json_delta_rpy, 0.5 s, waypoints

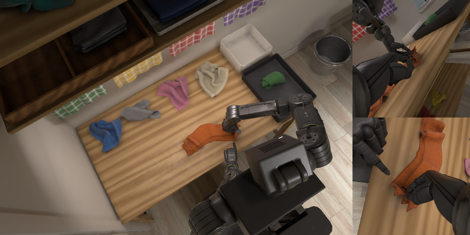R 385 -168 843, -28 -48 -83, 42 72 -55, 0, tips 14 35 103, 17 48 105, 4 46 104, -11 42 102, -23 44 92. L 290 -91 829, 31 -20 -93, -79 50 -37, 0, tips 28 -65 79, 24 -89 104, 5 -34 54, -8 -32 49, -19 -32 46. Base. Camera 57 228 2288, 36 -11 -93, -51 -85 -10

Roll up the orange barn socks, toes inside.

{"right": {"position": {"x": 4.4, "y": 8.3, "z": -7.8}, "rotation": {"roll": -14.7, "pitch": 8.8, "yaw": -0.7}, "thumb": {"thumb_x": 0.5, "thumb_y": 10.5, "thumb_z": -4.3}, "index": {"index_x": -0.4, "index_y": -8.1, "index_z": -2.9}, "middle": {"middle_x": 0.4, "middle_y": -1.8, "middle_z": -1.0}, "ring": {"ring_x": 0.0, "ring_y": -0.5, "ring_z": 0.0}, "little": {"little_x": 0.0, "little_y": -0.5, "little_z": 0.0}}, "left": {"position": {"x": 4.7, "y": -6.7, "z": -0.7}, "thumb": {"thumb_x": 0.0, "thumb_y": 0.1, "thumb_z": 0.0}, "index": {"index_x": 0.6, "index_y": -2.9, "index_z": -2.4}, "middle": {"middle_x": 0.0, "middle_y": 0.0, "middle_z": -0.1}, "ring": {"ring_x": 0.0, "ring_y": 0.1, "ring_z": 0.1}, "little": {"little_x": 0.1, "little_y": 0.0, "little_z": -0.1}}, "base": {"forward": -0.1, "left": -0.1, "turn_left": 0.0}}
